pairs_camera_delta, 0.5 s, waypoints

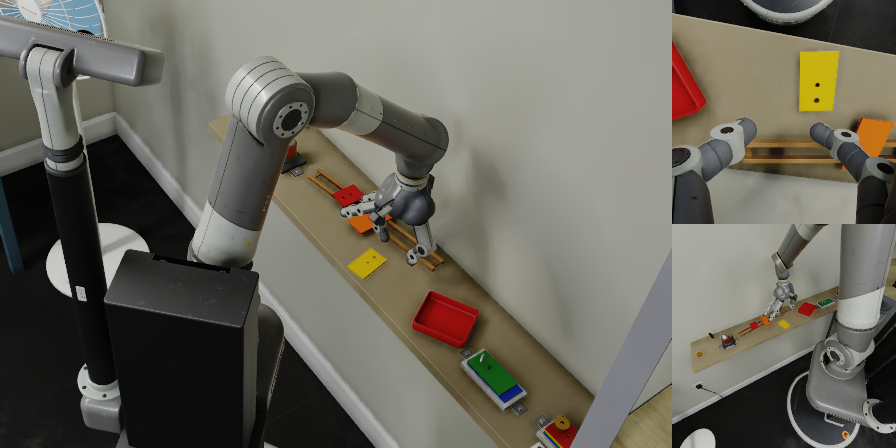R 123 40 1806, -8 68 72, -68 -57 46, 52, tips 0 -39 176, 30 124 157, 0 36 178, -30 124 157. Base. Camera 2268, 8 -69 -72

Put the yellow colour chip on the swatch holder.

position x=-35 y=+14 z=+8 rotation rx=-0.2 ry=-3.4 rz=-3.9 grip=+1 thumb thumb_x=+0 thumb_y=-1 thumb_z=+0 index index_x=+0 index_y=+1 index_z=+0 middle middle_x=+0 middle_y=+0 middle_z=+0 ring ring_x=+0 ring_y=+1 ring_z=+0 | base forward=+0 left=+0 turn_left=+0.0
